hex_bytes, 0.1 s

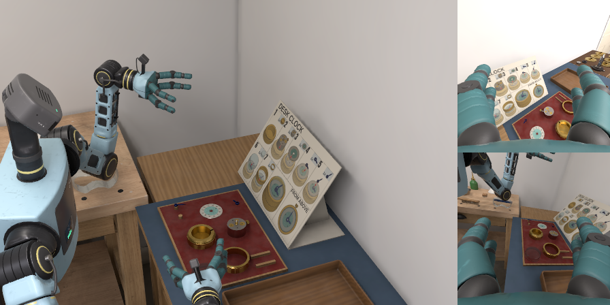R -77 1015 1076, -19 7 98, 96 -22 20, 112, tips 19 -66 131, 19 66 131, -19 66 131, -19 -66 131. L -141 850 1578, 95 13 -28, -29 5 -96, 112, tips 19 66 131, 19 -66 131, -19 -66 131, -19 66 131. Base. Camera 1277, 0 56 83, 100 0 0

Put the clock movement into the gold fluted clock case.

8008008008008008000008008008008008008008008008008008008007C685792C73176C6F2000800800800800800800800800800800800800800800800
